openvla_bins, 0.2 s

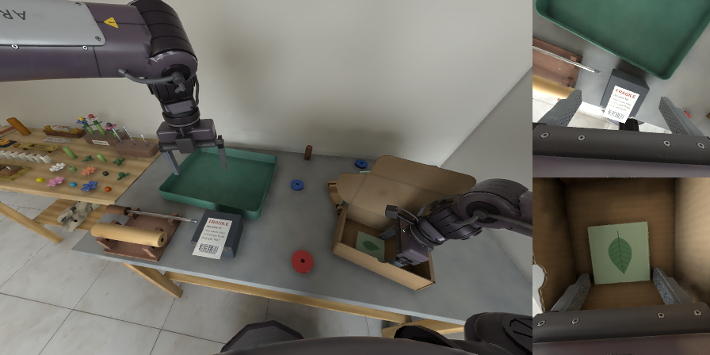R 354 218 534, -20 62 76, 44 -63 64, 89. L -171 -27 461, 0 71 70, 99 -9 9, 110. Base. Camera 552, 0 -71 -71

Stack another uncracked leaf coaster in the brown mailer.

127 109 108 128 128 128 207 128 128 128 128 128 128 255 128 128 128
